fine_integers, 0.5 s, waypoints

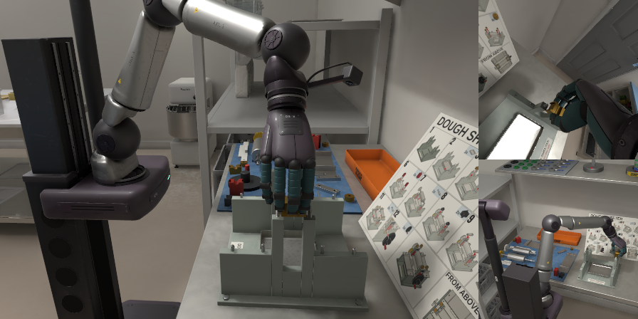R 491 -340 191, -1 12 -99, 5 -99 -12, 21, tips 16 30 124, 21 66 125, 4 65 125, -12 63 121, -28 64 109. Base. Camera 450 -843 439, -9 94 -34, 100 8 -2
49116,-33988,19097,-30215,-760,46,2094,1559,2980,12354,2101,6605,12491,434,6544,12488,-1233,6331,12148,-2803,6351,10920,0,0,0

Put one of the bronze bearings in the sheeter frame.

49311,-33796,18307,-30360,-1256,702,623,1570,4089,12050,2026,5882,12299,446,6352,12362,-1213,6126,12083,-2801,6346,10922,-12,-9,1
